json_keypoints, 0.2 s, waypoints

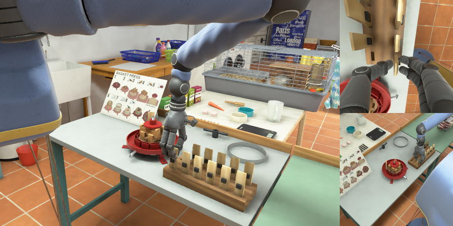R 563 -189 914, -6 -3 -100, -95 -29 6, 14, tips 0 -19 176, 15 17 178, -15 18 178. Base. Camera -22 -906 1415, 58 74 -34, 80 -60 4
{"arm": {"points": [569.6, -185.5, 1033.8, 579.3, -183.5, 913.0, 546.4, -193.6, 915.1], "thumb": [0.0, -19.3, 176.2], "index": [15.2, 17.2, 178.0], "middle": [-15.2, 18.0, 177.7]}, "base": [0.0, 0.0, 0.000]}

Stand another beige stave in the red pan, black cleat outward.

{"arm": {"points": [569.6, -185.7, 1033.9, 575.6, -184.7, 913.3, 550.1, -192.6, 914.9], "thumb": [0.0, -15.3, 176.2], "index": [15.2, 12.1, 178.0], "middle": [-15.2, 14.0, 177.7]}}
